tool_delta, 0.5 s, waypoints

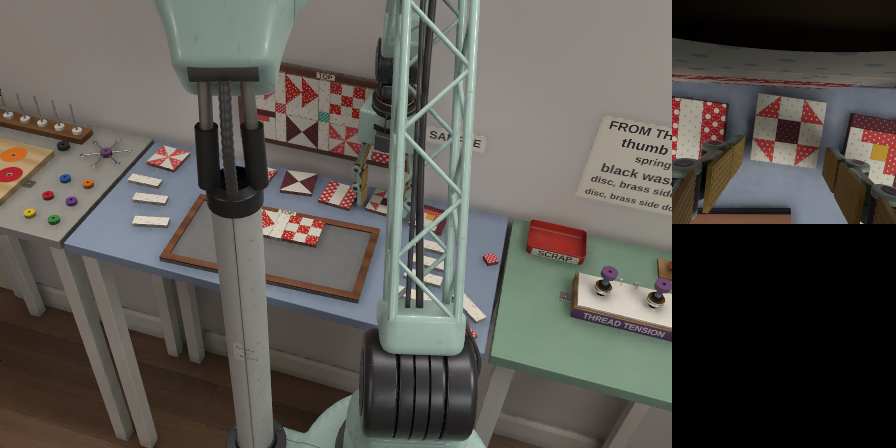R 138 936 1127, 0 100 0, 93 0 -38, 88. Base. Camera 972, 2 67 74, 100 -3 0

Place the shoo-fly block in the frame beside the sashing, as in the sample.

R499500507500500500500 B500500500
